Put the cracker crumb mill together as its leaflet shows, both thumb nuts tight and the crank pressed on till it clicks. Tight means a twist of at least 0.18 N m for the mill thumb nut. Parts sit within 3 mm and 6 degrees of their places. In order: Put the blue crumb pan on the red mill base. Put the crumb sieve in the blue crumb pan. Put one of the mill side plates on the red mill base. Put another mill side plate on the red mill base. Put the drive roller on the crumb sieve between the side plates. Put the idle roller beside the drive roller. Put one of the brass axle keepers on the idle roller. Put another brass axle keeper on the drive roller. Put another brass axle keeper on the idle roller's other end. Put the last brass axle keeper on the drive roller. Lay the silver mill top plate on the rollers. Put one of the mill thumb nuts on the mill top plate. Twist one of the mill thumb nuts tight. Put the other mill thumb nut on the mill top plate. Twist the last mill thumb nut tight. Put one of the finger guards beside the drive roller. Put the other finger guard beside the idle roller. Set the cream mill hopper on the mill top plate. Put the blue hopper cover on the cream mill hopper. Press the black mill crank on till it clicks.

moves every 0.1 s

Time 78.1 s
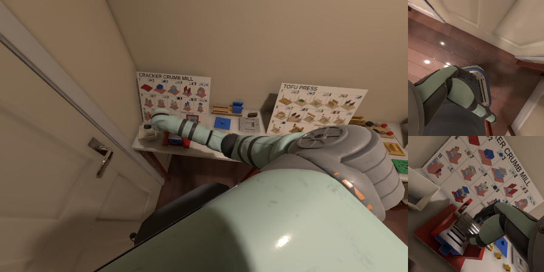C557 R461648357502600498510502600029t513518604i517560605m503560606e529610309 L437738245534551579525414544080t513510603i518411604m503410605e441626200 E471557

hold
Rt502533487m500486494
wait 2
R501501499
R501505499
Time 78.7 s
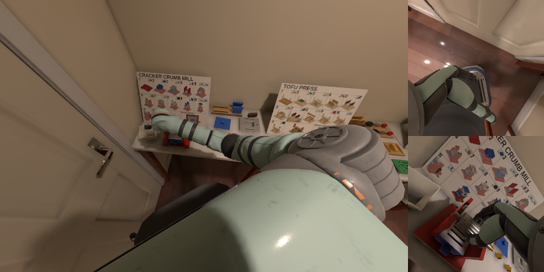C557 R461649357502600498510502600029t512518604i517560605m502560605e529610309 L437738245534551579525414544080t513510603i518411604m503410605e441626200 E471557

R501509499
R501510499
R501509499
R501508499e501498503
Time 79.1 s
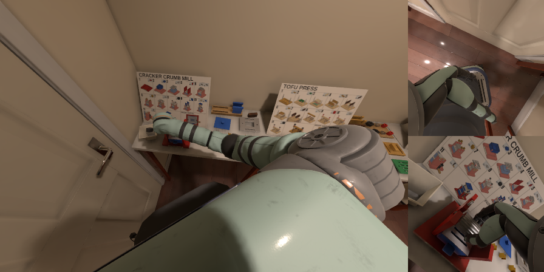C557 R461655357502600498510502600029t512518604i517560605m502560605e529611308 L437738245534551579525414544080t513510603i518411604m503410605e441626200 E471557

R501505499
R501502499t501526492i500483495m501490496
R501500499t500509498i500494499m500496499
Rt500499500i500501500m500501500
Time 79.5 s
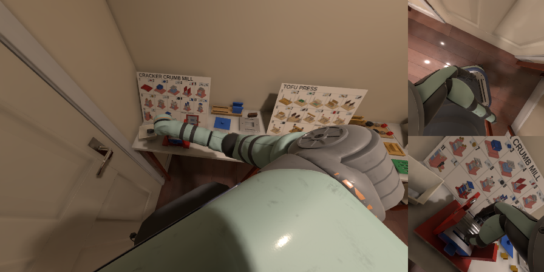C557 R461656357502600498510502600030t512517605i517561605m503561606e529610309 L437738245534551579525414544080t513510603i518411604m503410605e441626201 E471557

Rt500499500i500501500m500501500
Rt500499500i500502500m500502500
Rt500498500i500502500m500502500
Rt500494500i500505500m500505500
Rt500493500i500507500m500507500
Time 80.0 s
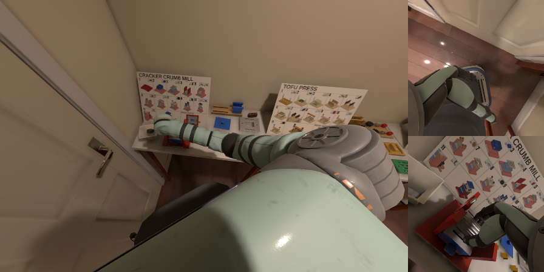C557 R461656357502600498510502600037t512514605i517564605m502564606e529610309 L437738245534551579525414544080t513510603i518411604m503410605e441626201 E471557

Rt500496500i501505500m501504500
Ri501501500
hold
Rt501501500
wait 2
